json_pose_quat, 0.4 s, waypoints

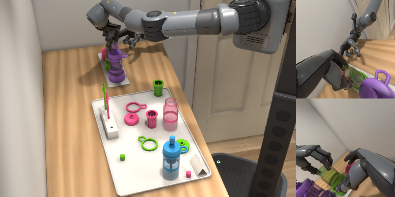R 650 -39 99, 26 93 -26, 96 -27 0, 76, tips 17 0 124, 28 92 125, 6 93 125, -13 40 67. L 669 41 138, 2 0 -100, -9 100 -1, 39, tips 17 -15 124, 26 -71 125, 6 -70 124, -14 -42 57. Camera -85 1511 1183, 28 -72 -64, -93 -37 0
{"right": {"position": [0.650, -0.039, 0.099], "rotation": [0.370, -0.631, -0.480, -0.484], "gripper": 0.076, "thumb": [0.017, 0.000, 0.124], "index": [0.028, 0.092, 0.125], "middle": [0.006, 0.093, 0.125], "ring": [-0.013, 0.040, 0.067]}, "left": {"position": [0.669, 0.041, 0.138], "rotation": [0.009, -0.047, 0.999, -0.002], "gripper": 0.039, "thumb": [0.017, -0.015, 0.124], "index": [0.026, -0.071, 0.125], "middle": [0.006, -0.070, 0.124], "ring": [-0.014, -0.042, 0.057]}}

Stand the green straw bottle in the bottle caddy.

{"right": {"index": [0.027, 0.093, 0.125], "ring": [-0.013, 0.040, 0.066]}, "left": {"position": [0.669, 0.042, 0.136], "gripper": 0.025, "thumb": [0.018, -0.028, 0.122], "index": [0.025, -0.064, 0.123], "middle": [0.006, -0.064, 0.123], "ring": [-0.013, -0.042, 0.057]}}
